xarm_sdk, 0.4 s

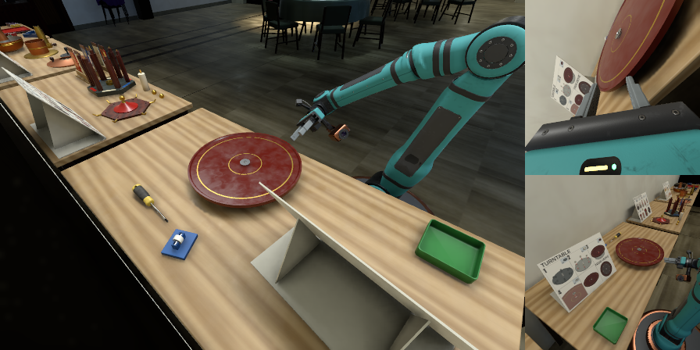R 295 -292 80, 96 21 -20, 0 -67 -74, 48. Base. Camera 909 251 603, -47 -58 -67, -77 64 -2
arm.set_servo_cartesian([294.7, -291.9, 79.6, -105.1, -39.9, -67.5])
arm.set_gripper_position(368)
base.move(0.0, 0.0, 0.0)

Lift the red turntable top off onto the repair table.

arm.set_servo_cartesian([305.2, -350.7, 58.6, -93.3, -3.2, -80.7])
